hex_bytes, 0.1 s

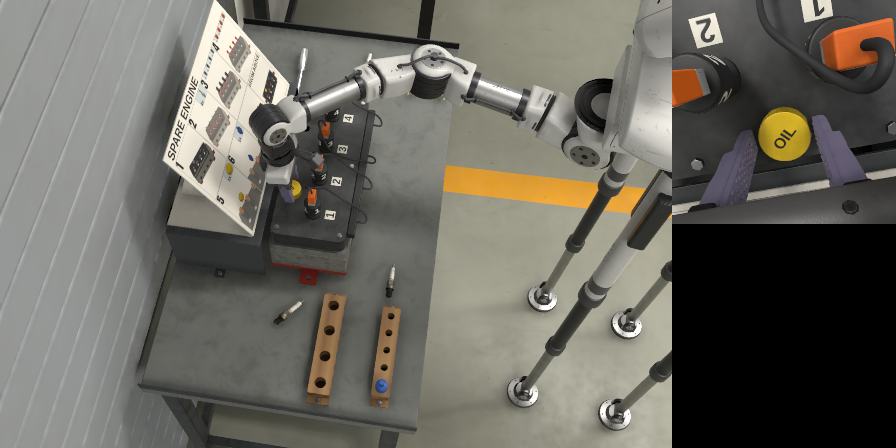R -101 1496 923, 14 99 -2, -14 0 -99, 48. Base. Camera 1681, 0 87 48, 100 0 0

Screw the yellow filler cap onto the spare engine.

80080080080080080096F800800800
